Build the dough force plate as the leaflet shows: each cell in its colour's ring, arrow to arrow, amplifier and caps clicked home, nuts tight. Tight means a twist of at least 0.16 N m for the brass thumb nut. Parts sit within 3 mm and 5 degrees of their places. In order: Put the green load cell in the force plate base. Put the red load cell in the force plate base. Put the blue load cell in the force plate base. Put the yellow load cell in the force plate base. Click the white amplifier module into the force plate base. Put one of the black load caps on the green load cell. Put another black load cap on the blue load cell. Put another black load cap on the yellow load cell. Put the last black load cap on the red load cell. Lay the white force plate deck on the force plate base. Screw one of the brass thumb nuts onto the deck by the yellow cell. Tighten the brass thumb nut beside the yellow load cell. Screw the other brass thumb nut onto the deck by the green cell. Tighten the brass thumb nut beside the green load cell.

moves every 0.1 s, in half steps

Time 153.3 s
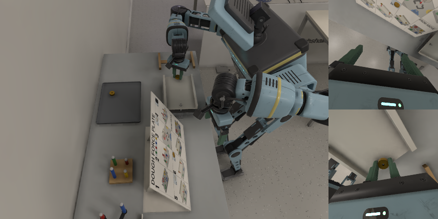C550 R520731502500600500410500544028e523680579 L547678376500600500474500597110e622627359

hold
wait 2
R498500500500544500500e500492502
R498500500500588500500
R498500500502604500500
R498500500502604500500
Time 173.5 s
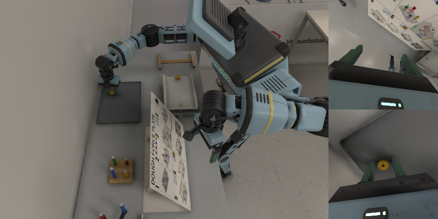C550 R427746486500600500599500484046e483686538 L537678358500600500462500593110e613627351

R500500500500500500460
R500500500500500500460
R500500500500500500461
hold
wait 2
R500488500
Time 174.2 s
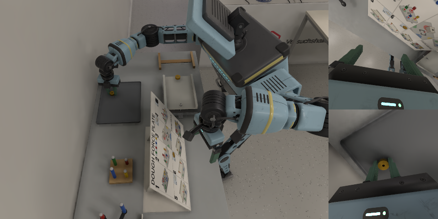C550 R427745486500600500599500484028e483686538 L537678358500600500462500593110e613627351

R500466500
R500448500500492500500
R500444500500482500500
R502446500500472500500
R504446500500466500500
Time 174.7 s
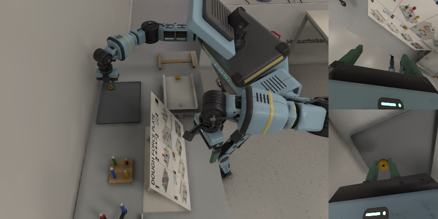C550 R427733486500600500600500497028e483680539 L537678358500600500462500593110e613627351

R508448497500462500500
R513448494500462500500
R521452493500462500500
R527458491500462500500
R537468488500462500500
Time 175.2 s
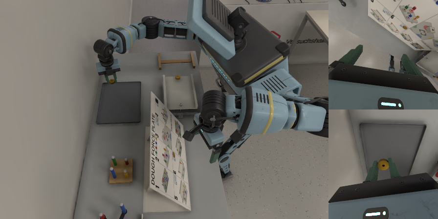C550 R431720485500600500595500532028e483674541 L537678358500600500462500593110e613627351

R543478485500464500500
R548488484500462500500
R550496482500462500500
R550498482500462500500
R548500482500462498500
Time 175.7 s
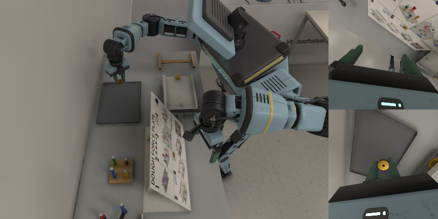C550 R444717480500600500577500563028e484673545 L537678358500600500462500593110e613627351

R550500482500462498500
R550500482500464500500
R550500484500464500500e500496504
R550500484500462498500e500496502
R548498482498462498500e500498500
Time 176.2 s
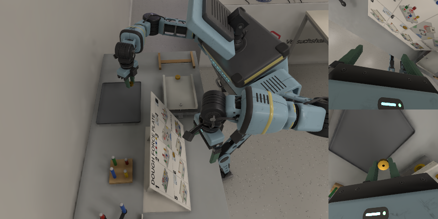C550 R458717475500600500550499586028e484673546 L537678358500600500462500593110e613627351

R548496482498462500500e500500498
R550500482500462500500e499498494
R550502482500462500500
R550498482500462500500
R550498484500462500500
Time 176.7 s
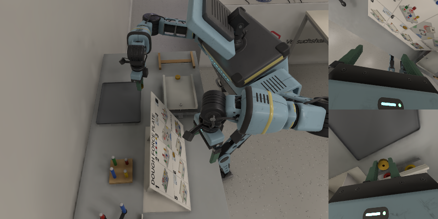C550 R471717470500600500516500599028e484673545 L537678358500600500462500593110e613627351

R550500484500462500500
R548500482500464498500
R550500482500464498500
R550500482500462500500
R550500482500462500500
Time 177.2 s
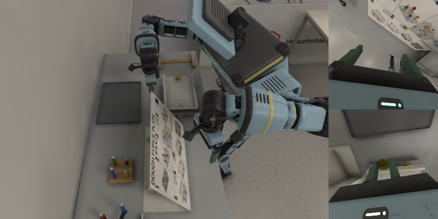C550 R485717465500600500481500598028e483673541 L537678358500600500462500593110e613627351

R548498482500462500500
R548498482500462500500
R550500484500462498500
R550500484500462498500e499494476
R550500482498462500500
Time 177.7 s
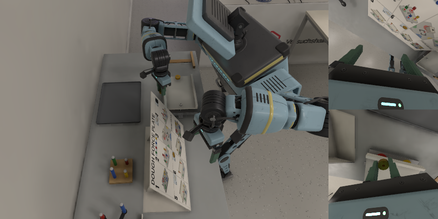C550 R498717460501600500447500585028e483673535 L537678358500600500462500593110e613627351

R548498482498464500500
R548500482500464500500
R550502482500462500500
R550502482500462500500
R548502484500462500500
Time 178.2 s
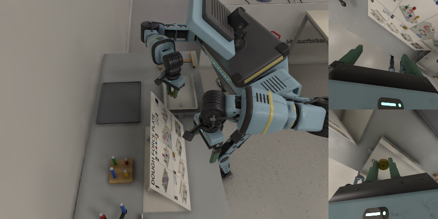C550 R512717455500600500421500561028e483673526 L537678358500600500462500593110e613627351

R548506484500462500500
R541510485500468498500
R529512489500478498500
R515510494498488500500
hold
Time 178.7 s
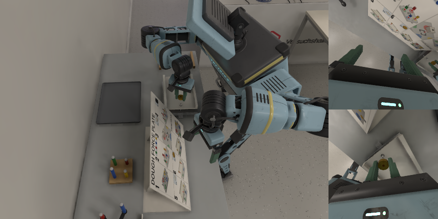C550 R521720452500600500408500539028e484675519 L537678358500600500462500593110e613627351

hold
hold
hold
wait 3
R502520500502500500500
R502538498
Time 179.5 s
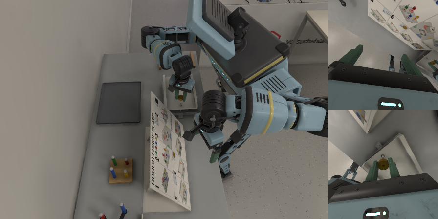C550 R521721452500600500408500539028e484676519 L537678358500600500462500593110e613627351

R502540498
R500530500500500502500e500508500
R500522500
R500514500
R500514500
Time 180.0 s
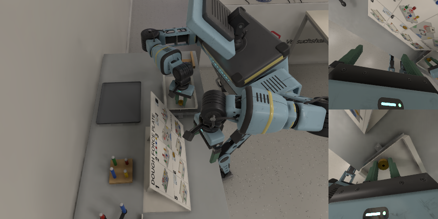C550 R522729452500600501408499539028e484679518 L537678358500600500462500593110e613627351

R500512500
R500508500
hold
hold
R500504500500546500500
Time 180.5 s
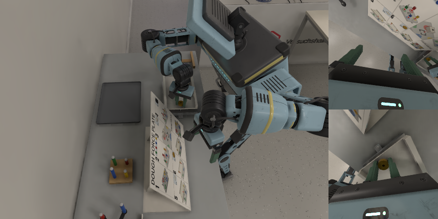C550 R521731452499600501410499543028e484680518 L537678358500600500462500593110e613627351

R500504500500592500500
R500504500500610498500
R502504500500610498500
R502504500502612500500e498494502
R502502498502612500500
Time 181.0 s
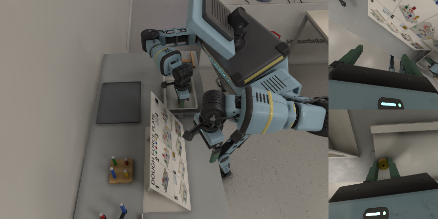C550 R521731452500600501489499599028e484680518 L537678358500600500462500593110e613627351

R502502498500612500500
R502502496500612500500
R502502496500612500500
R502502496500612500500
R502502496500612500500e500494500
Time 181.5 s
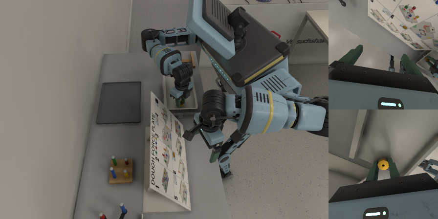C550 R521731452500600501580500560027e484680519 L537678358500600500462500593110e613627351

R501502494500612500500
R499502494500612500500
R499502494500612500500
R499502494500612500500
R499502494500612500500e502492496
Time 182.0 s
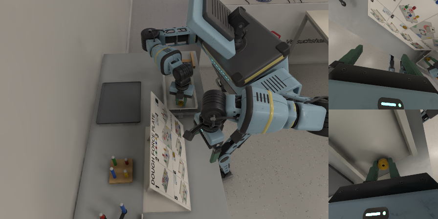C550 R522731452500600500593500462027e484679519 L537678358500600500462500593110e613627351

R497502494500612500500
R497502494502614500500
R497502494502614500500
R495502495500612500500
R495502495500612502500e500492498
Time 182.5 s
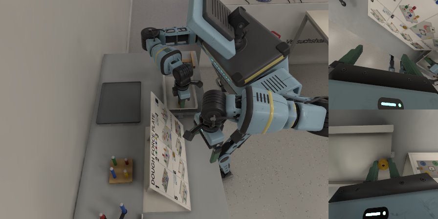C550 R522731452500600500514500401027e484678519 L537678358500600500462500593110e613627351

R496502496502612502500
R496502496502612500500
R496502496502604500500
R496502496502568500500
hold
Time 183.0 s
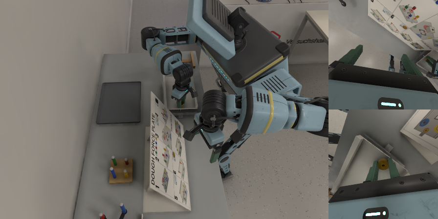C550 R522731452500600500438500421027e484677519 L537678358500600500462500593110e613627351

hold
hold
R496502498500502500511
hold
hold
hold
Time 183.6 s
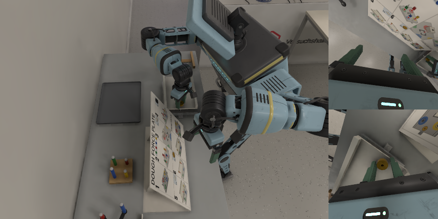C550 R521731452500600500437500422038e484677519 L537678358500600500462500593110e613627351

R502498500500476500500
R500498500500434500500e500496500
R500500500500406500500
R500500500498398500500
R500500500498396500500
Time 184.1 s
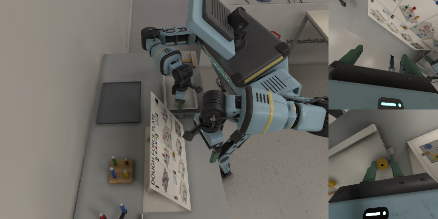C550 R521731452500600501484501401038e484678518 L537678358500600500462500593110e613627351

R500500500500396500500
R500500500500396500500e502498496
R500500500498394500500
R500500500498396500500
R500502500500396500500
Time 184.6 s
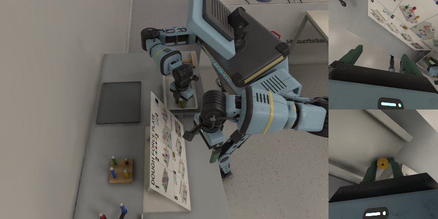C550 R521731452500600501579500439038e484678518 L537678358500600500462500593110e613627351

R500500500500396500500
R500500500498396500500e500498502
R500500500498396500500
R500500500500396500500
R500500500500396500500
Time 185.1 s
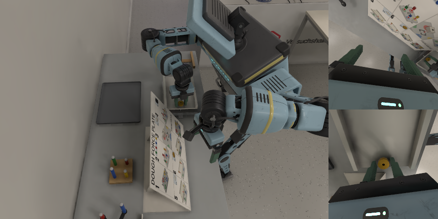C550 R521731452499600500597500523038e484679518 L537678358500600500462500593110e613626351

R500500500500396498500
R500500500500396498500
R500500500498396500500e500498500
R500500500498396500500
R500500500500396500500
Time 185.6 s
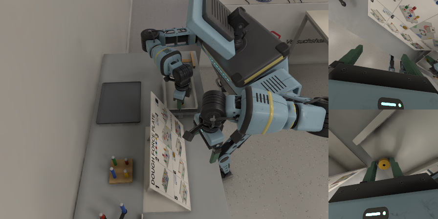C550 R521731452500600500526500597038e484680518 L537678358500600500462500593110e613627351

R500500500500396500500
R500500500500394500500
R500500500500394500500e500498500
R500500500498396500500
R500500500498396500500
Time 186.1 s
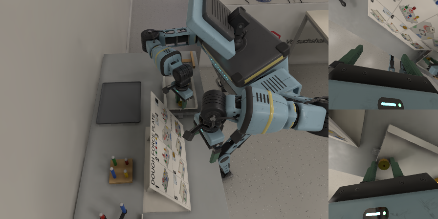C550 R521731451500600500434500575038e484680518 L537678358500600500462500593110e613626351

R500500500500396500500
R500500500500396500500
R500500500500396500500e498498502
R500500500500420500500
R500500500500462500500
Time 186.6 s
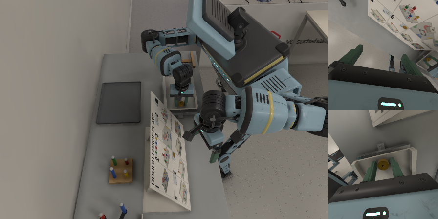C550 R521731452500600501400500493038e484681518 L537678358500600500462500593110e613627351

R500500500500490500500
hold
R500500500500500500462
hold
hold
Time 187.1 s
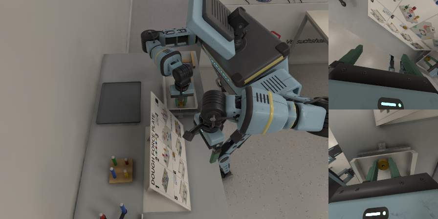C550 R522731452500600501401500488028e484681518 L537678358500600500462500593110e613627351

hold
hold
hold
R498500500500544500500
R498500500500588500500
R498500500500604500500
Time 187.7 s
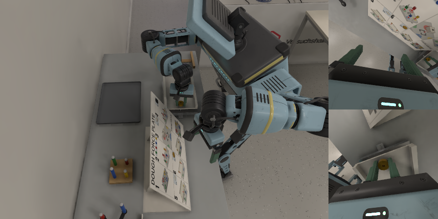C550 R522731452500600500402500520027e484681518 L537678358500600500462500593110e613627351

R498500500502604500500e500494500
R500500500502606500500
R500500500502606500500
R500500500502604500500
R502500498502604500500
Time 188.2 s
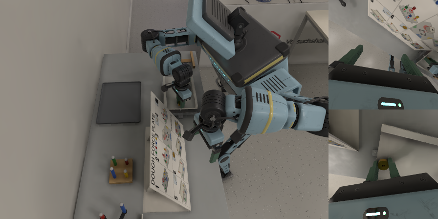C550 R521731452500600500463500593027e484681519 L537678358500600500462500593110e613627351

R502500498502604500500e500492498
R502500498502604500500
R502500498502604500500
R502500496502604500500
R502500496500606500500
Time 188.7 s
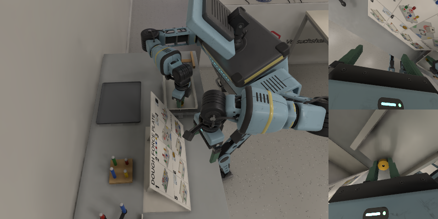C550 R521731452500600501556500583027e484680519 L537678358500600500462500593110e613627351

R501500494500606500500
R501500494500604500500e502492496
R501500494500604500500
R499500492500606500500
R499500492500604500500
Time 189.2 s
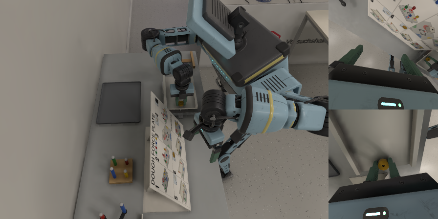C550 R522731453500600501600500498027e484679519 L537678358500600500462500593110e613626351

R499500492500604500500
R497500492500606500500e500492498
R497498492500606500500
R497498492500604502500
R495498495500604502500
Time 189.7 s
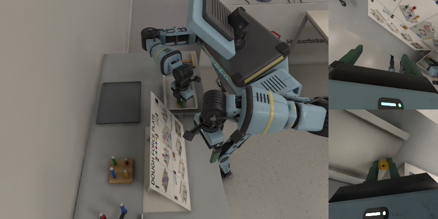C550 R522731452500600501555501416027e484678519 L537678358500600500462500593110e613627351

R495498495500606502500
R495498495500606502500
R495498495502606502500e500490498
R496498496502604502500
R496498496502596502500
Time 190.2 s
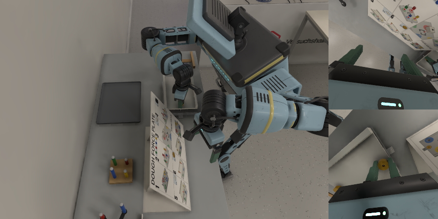C550 R522731452500600500469500405027e484677518 L537678358500600500462500593110e613627351

R496498498502560500500
R496498498500522500500
hold
hold
R496498498500500500511
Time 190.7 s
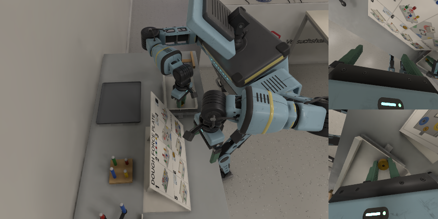C550 R522731452500600500437500422027e484677519 L537678358500600500462500593110e613627351

hold
hold
hold
R500500500500492500500
R500500500500456500500
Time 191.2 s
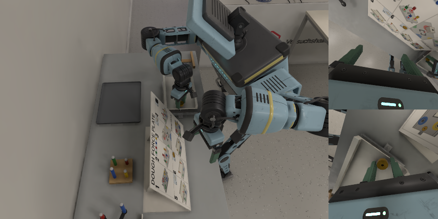C550 R521731452500600500438500421038e484677519 L537678358500600500462500593110e613627351

R500500500500416500500
R500500500500398500500e502498496
R500500500500396500500
R500500500498396500500
R500502500498396500500
